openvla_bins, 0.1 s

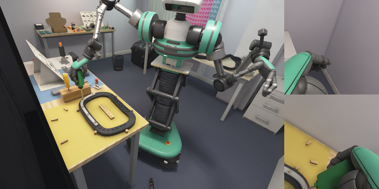R -373 -94 898, -10 82 56, -84 24 -49, 36, tips -2 28 124, 22 75 127, 7 83 127, -13 84 122, -28 86 109. L 431 -47 588, -76 65 0, -46 -54 71, 96, tips 15 12 123, 21 -106 124, 4 -106 125, -13 -107 122, -28 -104 102. Base. Camera 656, 8 -82 -56

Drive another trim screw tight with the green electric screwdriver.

128 128 128 128 128 128 54 128 128 128 128 128 128 128 128 128 128 128 128 128 128 128 128 128 128 128 128 128 255 128 128 128 128 128 128 128 128 128 128 128 128 128 128 128 128 128 128
